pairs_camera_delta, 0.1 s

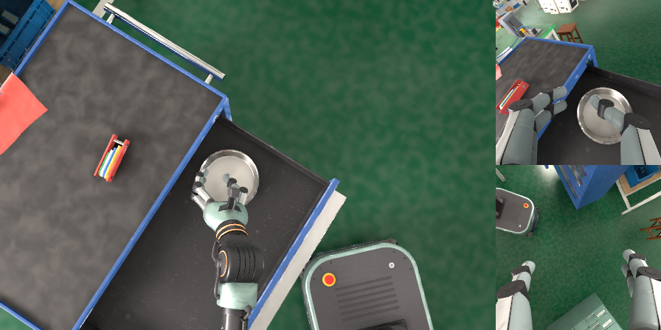R 539 -262 990, -35 7 93, -50 -86 -13, 126, tips 0 -75 146, 12 74 147, -12 74 147. L -70 30 1084, -24 -65 72, 94 5 35, 33, tips 0 26 145, 12 -25 146, -12 -25 147. Camera 2117, -1 -12 -99

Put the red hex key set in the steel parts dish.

R: position x=+0 y=+0 z=+0 | L: position x=-49 y=-7 z=-5 rotation rx=+0.9 ry=+3.8 rz=-2.5 grip=+1 thumb thumb_x=+0 thumb_y=+1 thumb_z=+0 index index_x=+0 index_y=+0 index_z=+0 middle middle_x=+0 middle_y=+0 middle_z=+0
